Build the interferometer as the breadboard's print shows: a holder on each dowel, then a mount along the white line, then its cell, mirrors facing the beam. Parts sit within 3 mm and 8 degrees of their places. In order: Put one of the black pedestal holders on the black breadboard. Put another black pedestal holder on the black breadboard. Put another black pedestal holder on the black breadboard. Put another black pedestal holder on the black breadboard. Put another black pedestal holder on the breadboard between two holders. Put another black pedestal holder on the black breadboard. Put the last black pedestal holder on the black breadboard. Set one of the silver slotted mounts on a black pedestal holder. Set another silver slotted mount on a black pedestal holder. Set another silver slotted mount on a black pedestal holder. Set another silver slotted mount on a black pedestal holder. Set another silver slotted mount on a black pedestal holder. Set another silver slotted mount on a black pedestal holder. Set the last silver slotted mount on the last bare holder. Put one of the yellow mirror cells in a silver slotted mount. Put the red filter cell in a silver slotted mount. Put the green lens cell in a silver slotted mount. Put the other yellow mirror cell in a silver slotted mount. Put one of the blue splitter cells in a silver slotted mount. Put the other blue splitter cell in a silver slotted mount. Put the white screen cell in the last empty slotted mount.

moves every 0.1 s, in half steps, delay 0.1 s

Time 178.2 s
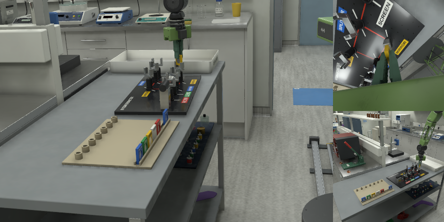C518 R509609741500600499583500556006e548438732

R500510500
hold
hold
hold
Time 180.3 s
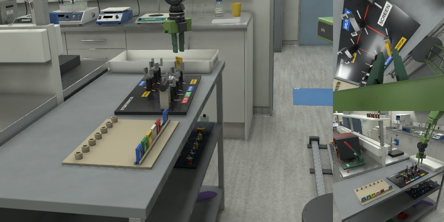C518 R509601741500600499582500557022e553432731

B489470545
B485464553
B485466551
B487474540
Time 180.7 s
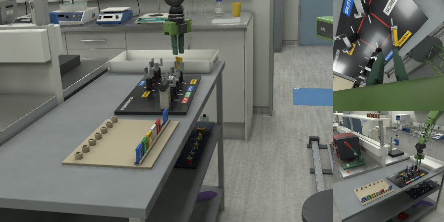C518 R509601730500600499575500566022e553432725

R500500500 B493486522
hold
hold
hold
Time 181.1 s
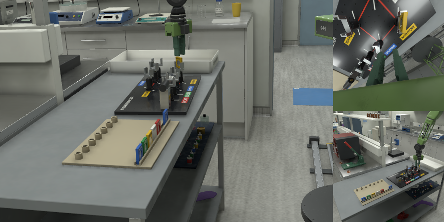C518 R510601723500600499570500572022e555432722

hold
hold
hold
R499500496
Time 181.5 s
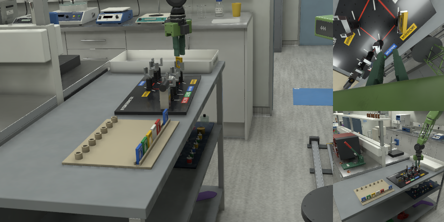C518 R509601723500600499570500571022e555432722

R497500482500504500500
R494500462500508500500
R491500441500512500500
R487500425500516500500
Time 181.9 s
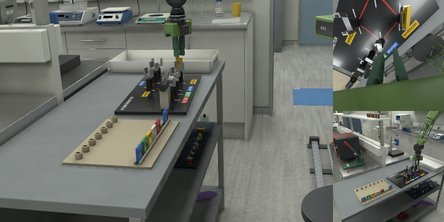C518 R509601719500600499572500569022e554432719

R485500413500520500500
R484500403500522500500
R483500397500522500500
R484500395500522500500
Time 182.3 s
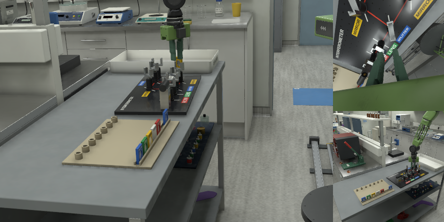C518 R505601701500600499581500558022e554433705

R482500395500522500500
R482500395500522500500
R482502395500522500500
R484500395498522500500
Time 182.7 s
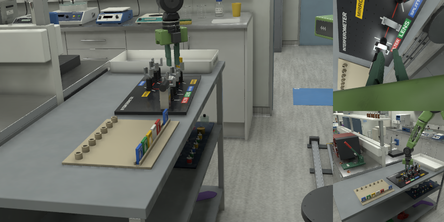C518 R501601678500600500590500544022e554436688

R483500397498522500500
R483500397500522500500
R483500397500522500500
R482500395500522502500
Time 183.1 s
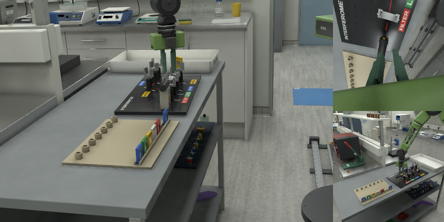C518 R497601655501600500596499528022e555439673

R483500397500522500500
R482502395500522500500
R482504395498522500500
R483506397498524500500
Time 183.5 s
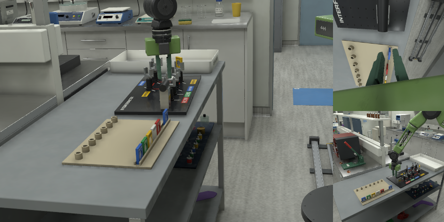C518 R493601632501600500599499511022e556445659

R483512399500524502500
R483520399500522502500
R486530405500520500500
R486542417500520500500
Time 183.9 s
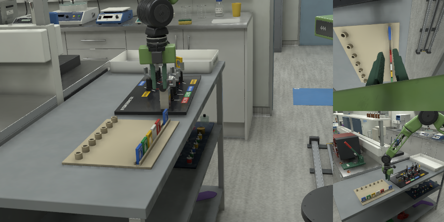C518 R489604610500600500600500493022e557454645

R489552437498518500500
R494554460498514500500
R497546480498512502500
R499536492500508502500
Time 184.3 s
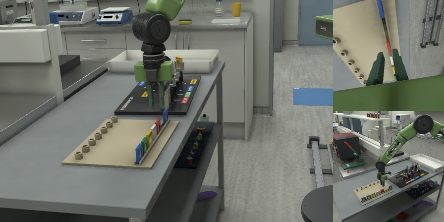C518 R487614596501600500598499480022e554466636

R500518498500504500500
hold
hold
hold
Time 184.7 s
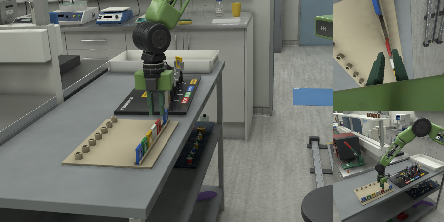C518 R487619594500600500597500476022e553470634

R500514500
R500528500
R500538500
R500536500
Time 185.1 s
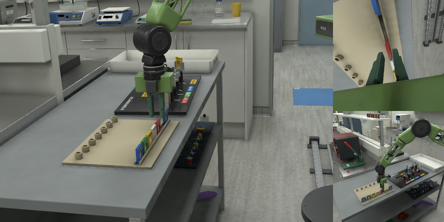C518 R487622595500600500597500476022e552472634

R500528500
R500520500
hold
hold
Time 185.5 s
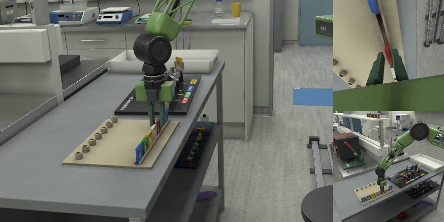C518 R487628595500600500597500476022e550477633

R500500502500500500478
hold
hold
hold
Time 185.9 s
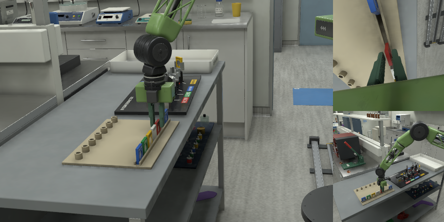C518 R487629595500600500597500476013e550477633

hold
hold
hold
hold
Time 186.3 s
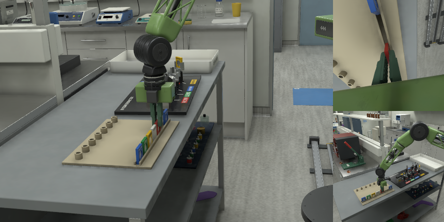C518 R487629595500600500597500476006e550477633

R500482500500498500500
R500464500500494500500
R502450502500486500500
R501446508500476500500
